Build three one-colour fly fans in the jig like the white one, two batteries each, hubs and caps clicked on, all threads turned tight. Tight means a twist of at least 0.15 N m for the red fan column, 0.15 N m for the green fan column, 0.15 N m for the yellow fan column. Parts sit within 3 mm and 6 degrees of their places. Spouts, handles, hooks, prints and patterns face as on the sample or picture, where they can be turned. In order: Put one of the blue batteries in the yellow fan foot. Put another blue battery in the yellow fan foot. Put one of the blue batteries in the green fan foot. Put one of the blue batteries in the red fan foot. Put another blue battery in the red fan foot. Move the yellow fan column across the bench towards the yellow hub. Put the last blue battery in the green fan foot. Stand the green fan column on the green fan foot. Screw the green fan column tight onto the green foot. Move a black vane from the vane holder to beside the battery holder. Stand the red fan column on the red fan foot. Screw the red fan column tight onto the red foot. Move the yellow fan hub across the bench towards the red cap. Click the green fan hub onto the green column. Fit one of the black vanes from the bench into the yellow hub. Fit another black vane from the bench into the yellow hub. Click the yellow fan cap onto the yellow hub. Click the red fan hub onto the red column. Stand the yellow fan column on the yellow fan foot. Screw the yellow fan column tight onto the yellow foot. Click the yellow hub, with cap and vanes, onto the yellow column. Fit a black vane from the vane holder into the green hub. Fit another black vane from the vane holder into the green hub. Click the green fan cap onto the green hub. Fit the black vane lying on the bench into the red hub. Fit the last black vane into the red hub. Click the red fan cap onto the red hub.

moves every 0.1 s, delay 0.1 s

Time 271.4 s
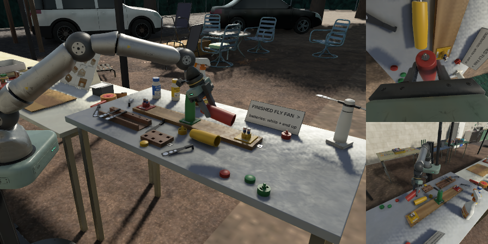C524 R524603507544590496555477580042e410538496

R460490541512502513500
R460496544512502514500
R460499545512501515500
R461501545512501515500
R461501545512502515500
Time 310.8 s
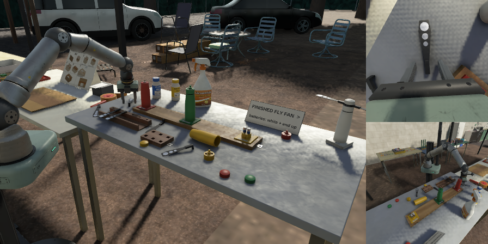C524 R423638624497598521600501508054e367541553

R500500500500500500460
R500500500500500500462
hold
R500498500
R500485497499501500500
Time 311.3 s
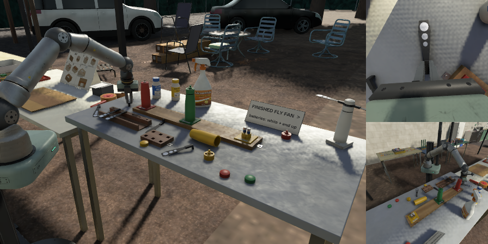C524 R423637624497598521600501508010e367541553

R500471490499502500496
R498470474499505499500
R498475457499509499500
R497478449499510500500
R497479449499510500500
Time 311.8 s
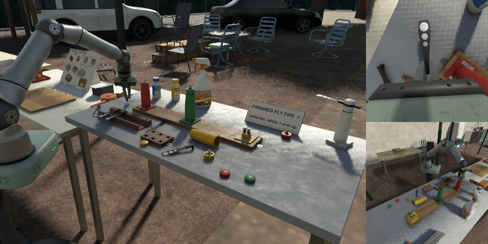C524 R422626613500598520600500500010e362530545

R497480449498511500500
R497479448498511500500
R497479449498511499500e482476468
R498480449498510499500e483478467
R501481449499511499500e487481466
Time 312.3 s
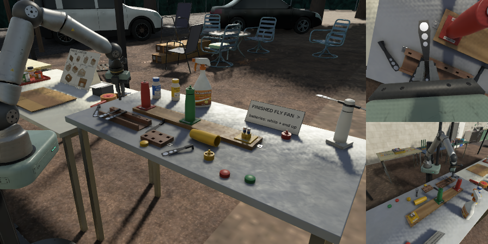C524 R421614585505598518598499479010e354514527

R507483448499512499500
R518489451499513499500
R529496455499514499500
R537502460499514499500
R542506464499514499500
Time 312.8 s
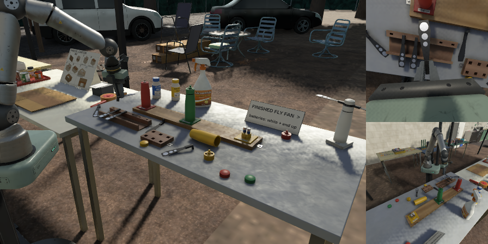C524 R428607558510598516590497457010e351507512

R545508467500513499500
R546508468500513498500
R545508468500513498500
R544508468501513498500
R545508468501514498500
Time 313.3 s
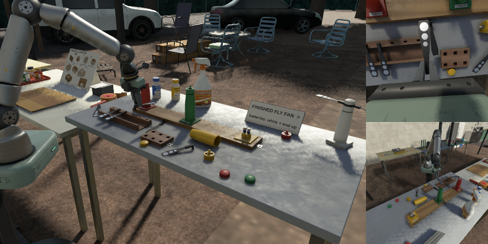C524 R452611539516598512576496436010e363512518

R545507468501514498500
R545508468501513498500
R544508467501513498500
R544508467501513498500
R545508468501513497500
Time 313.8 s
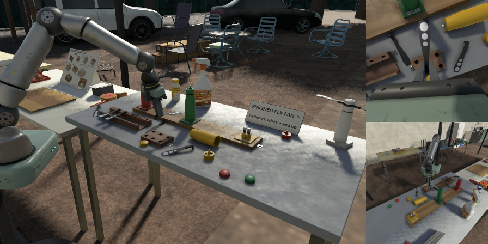C524 R476615522521597509557495418010e381521520

R545508468501513497500
R544507468502513497500
R544508467502513497500
R544508467502513497500
R545508468502513497500
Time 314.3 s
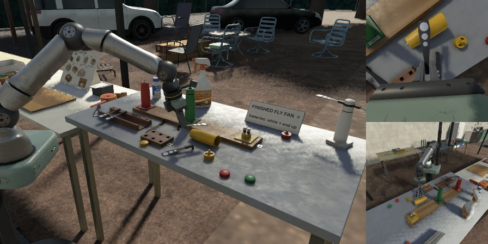C524 R501619504527596506535496406010e401535516

R545507468502513497500
R545507468502513497500
R542508469503512497500
R533509476502510497500
R523508483501507497500
